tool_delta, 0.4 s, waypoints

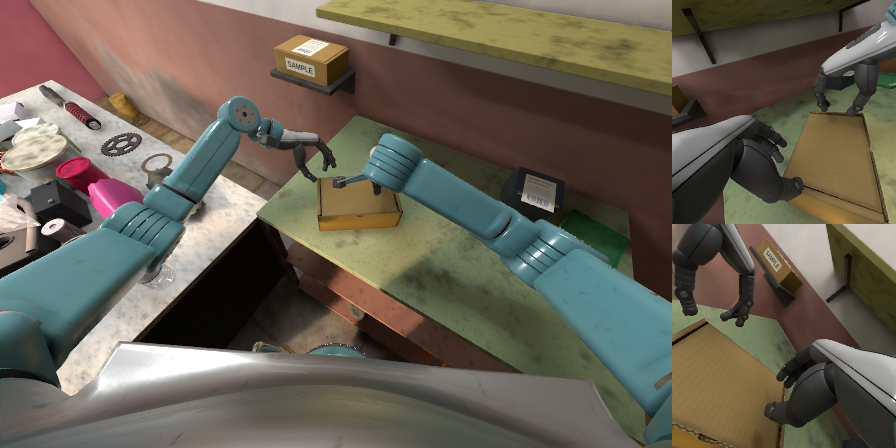R 102 410 388, 11 98 14, 13 -15 98, 34, tips 15 22 125, 21 71 126, 4 71 125. L -44 424 436, 37 88 -30, -68 4 -73, 44, tips 16 -24 124, 21 -93 126, 4 -73 125. Base. Head 4 57. Camera 1339, 0 84 54, 100 0 0

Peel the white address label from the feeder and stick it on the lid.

R410534505470490517501t500500500i500500500m500500500 L513497492490474521496t499503501i500514499m500500500
